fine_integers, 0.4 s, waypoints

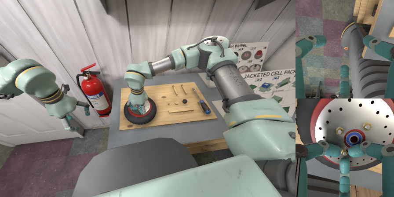R 439 -43 75, 0 0 -100, -20 -98 0, 16, tips 0 -16 132, 13 8 132, -14 8 133. L 393 241 148, 1 0 -100, 54 -84 0, 70, tips 0 43 147, 37 -21 147, -37 -21 147. Base. Head -13 49. Camera 102 -15 562, 63 -14 -76, -22 -98 0
43868,-4337,7507,31222,-3093,56,1555,0,-1597,13225,1331,779,13207,-1372,810,13255,39328,24120,14845,30115,8847,72,6957,0,4313,14662,3706,-2137,14696,-3674,-2125,14677,0,0,0,-2201,8607

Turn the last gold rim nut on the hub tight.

43849,-4403,7540,28016,14138,50,1628,0,-1612,13230,1360,781,13222,-1356,810,13260,39332,24120,14847,30112,8846,70,6987,0,4312,14659,3742,-2146,14701,-3685,-2098,14676,-1,-3,2,-2204,8606
